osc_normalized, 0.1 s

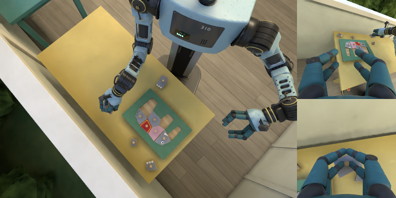R 514 -268 111, 58 -38 -72, -55 -84 0, 0, tips 19 -7 129, 19 6 129, -19 13 131, -19 -12 131. L 405 281 248, 56 -64 -52, -58 -76 30, 38, tips 19 27 131, 19 -27 131, -19 -27 131, -19 27 131. Base. Camera 571 0 976, -20 -9 -97, -38 92 -1

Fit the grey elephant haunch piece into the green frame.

[-0.009, 0.033, 0.007, -0.001, -0.001, 0.115, 1.00, 0.000, 0.000, 0.000, 0.000, 0.000, 0.000, 0.000, -0.005, -0.006, 0.000, 0.000, 0.000, 0.000, 0.000, 0.000, 0.000, 0.000, 0.000, 0.33, 0.000, 0.000, 0.000, 0.000, 0.000, 0.000, 0.000, 0.000, 0.000, 0.000, 0.000, 0.000, 0.000, 0.000, 0.000]
